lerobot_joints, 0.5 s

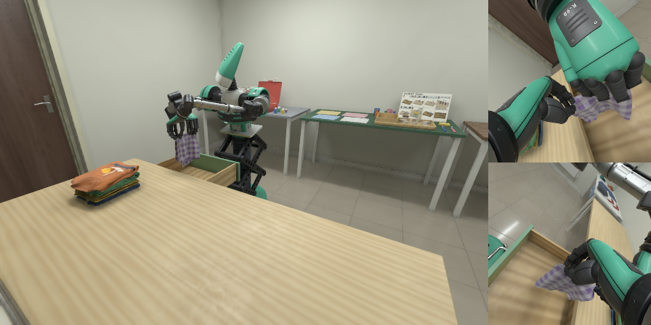R joints 82 29 -55 98 91 -82 -25, 495 4 952, 0 1 -100, 5 100 1, 0, tips 16 45 122, 21 57 125, 4 55 124, -13 51 122, -27 53 110. L joints 100 22 -75 65 108 -75 -45, 604 6 948, 0 0 -100, -6 100 0, 0, tips 16 -43 122, 20 -58 125, 4 -58 125, -13 -52 121, -27 -54 109. Torso joints 175. Base. Camera 1412 941 1286, -78 -50 -38, -54 84 -1
{"right_j1.pos": 81.9, "right_j2.pos": 29.5, "right_j3.pos": -54.5, "right_j4.pos": 97.6, "right_j5.pos": 90.9, "right_j6.pos": -82.4, "right_j7.pos": -25.2, "right_grip.pos": 0, "right_thumb_x.pos": 15.6, "right_thumb_y.pos": 45.4, "right_thumb_z.pos": 122.0, "right_index_x.pos": 21.2, "right_index_y.pos": 57.2, "right_index_z.pos": 125.4, "right_middle_x.pos": 4.2, "right_middle_y.pos": 54.8, "right_middle_z.pos": 124.4, "right_ring_x.pos": -12.7, "right_ring_y.pos": 51.4, "right_ring_z.pos": 121.9, "right_little_x.pos": -27.2, "right_little_y.pos": 52.8, "right_little_z.pos": 109.6, "left_j1.pos": 99.8, "left_j2.pos": 22.0, "left_j3.pos": -74.8, "left_j4.pos": 65.0, "left_j5.pos": 107.6, "left_j6.pos": -75.1, "left_j7.pos": -45.2, "left_grip.pos": 0, "left_thumb_x.pos": 16.0, "left_thumb_y.pos": -43.0, "left_thumb_z.pos": 122.4, "left_index_x.pos": 20.5, "left_index_y.pos": -57.7, "left_index_z.pos": 125.2, "left_middle_x.pos": 3.5, "left_middle_y.pos": -57.6, "left_middle_z.pos": 125.2, "left_ring_x.pos": -12.8, "left_ring_y.pos": -52.1, "left_ring_z.pos": 121.3, "left_little_x.pos": -27.2, "left_little_y.pos": -53.9, "left_little_z.pos": 109.1, "t1.pos": 174.8, "forward.pos": 0.0, "left.pos": 0.0, "turn_left.pos": 0.0}

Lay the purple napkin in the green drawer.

{"right_j1.pos": 79.2, "right_j2.pos": 27.2, "right_j3.pos": -57.6, "right_j4.pos": 101.9, "right_j5.pos": 86.2, "right_j6.pos": -78.7, "right_j7.pos": -20.2, "right_grip.pos": 0, "right_thumb_x.pos": 16.6, "right_thumb_y.pos": 56.0, "right_thumb_z.pos": 117.7, "right_index_x.pos": 20.1, "right_index_y.pos": 47.2, "right_index_z.pos": 121.8, "right_middle_x.pos": 4.4, "right_middle_y.pos": 51.4, "right_middle_z.pos": 122.8, "right_ring_x.pos": -12.7, "right_ring_y.pos": 52.1, "right_ring_z.pos": 121.9, "right_little_x.pos": -27.2, "right_little_y.pos": 52.7, "right_little_z.pos": 109.7, "left_j1.pos": 95.5, "left_j2.pos": 31.3, "left_j3.pos": -74.3, "left_j4.pos": 76.8, "left_j5.pos": 106.8, "left_j6.pos": -73.2, "left_j7.pos": -44.4, "left_grip.pos": 0, "left_thumb_x.pos": 17.3, "left_thumb_y.pos": -54.2, "left_thumb_z.pos": 118.0, "left_index_x.pos": 20.0, "left_index_y.pos": -48.2, "left_index_z.pos": 121.1, "left_middle_x.pos": 4.1, "left_middle_y.pos": -52.9, "left_middle_z.pos": 122.9, "left_ring_x.pos": -12.8, "left_ring_y.pos": -52.0, "left_ring_z.pos": 121.4, "left_little_x.pos": -27.1, "left_little_y.pos": -53.9, "left_little_z.pos": 109.1, "t1.pos": 174.8, "forward.pos": 0.0, "left.pos": -0.3, "turn_left.pos": 0.0}
